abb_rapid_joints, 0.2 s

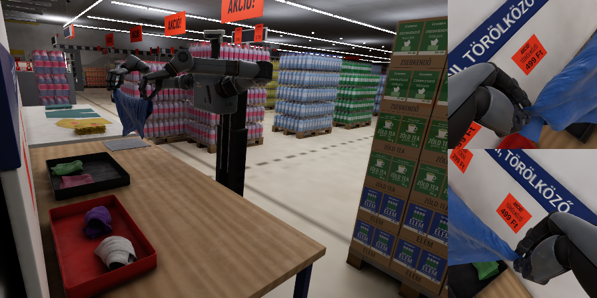R joints 36 78 -17 126 68 -57 30, 593 -210 411, 31 14 -94, 85 40 34, 0, tips 18 43 122, 24 57 124, 6 56 124, -13 52 121. L joints 61 101 -49 122 91 -42 23, 590 270 410, 23 -11 -97, -88 40 -26, 0, tips 17 -42 121, 25 -59 124, 6 -57 124, -13 -54 121. Torso joints 703. Base. Camera 1034 1366 537, -59 -75 -29, -79 61 4
T_ROB_R: MoveAbsJ [35.7,78.1,-16.9,125.6,68.0,-57.4,30.4], vmax, fine, tool0;
T_ROB_R: g_MoveTo 0.0;
T_ROB_R: Set_thumb [17.8,42.9,121.6];
T_ROB_R: Set_index [24.4,57.2,124.3];
T_ROB_R: Set_middle [5.6,55.7,123.8];
T_ROB_R: Set_ring [-13.0,52.3,121.1];
T_ROB_L: MoveAbsJ [61.3,101.3,-48.6,122.2,90.6,-42.2,22.7], vmax, fine, tool0;
T_ROB_L: g_MoveTo 0.0;
T_ROB_L: Set_thumb [17.1,-42.0,121.2];
T_ROB_L: Set_index [24.6,-58.8,124.2];
T_ROB_L: Set_middle [5.6,-57.4,123.8];
T_ROB_L: Set_ring [-13.2,-53.9,121.3];
Set_torso [703.0];
Set_base [0.0,0.0,0.0];

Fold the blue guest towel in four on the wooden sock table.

T_ROB_R: MoveAbsJ [35.9,78.1,-16.8,125.6,68.2,-57.5,30.4], vmax, fine, tool0;
T_ROB_R: Set_thumb [18.9,51.6,118.3];
T_ROB_R: Set_index [23.5,49.3,121.3];
T_ROB_R: Set_middle [5.6,53.7,122.9];
T_ROB_R: Set_ring [-13.2,52.8,121.1];
T_ROB_L: MoveAbsJ [61.5,101.2,-48.6,122.1,90.7,-42.5,22.7], vmax, fine, tool0;
T_ROB_L: Set_thumb [18.6,-49.5,118.5];
T_ROB_L: Set_index [23.7,-51.6,121.9];
T_ROB_L: Set_middle [5.6,-54.7,122.6];
T_ROB_L: Set_ring [-13.3,-53.8,121.3];
Set_base [-0.1,0.0,0.0];
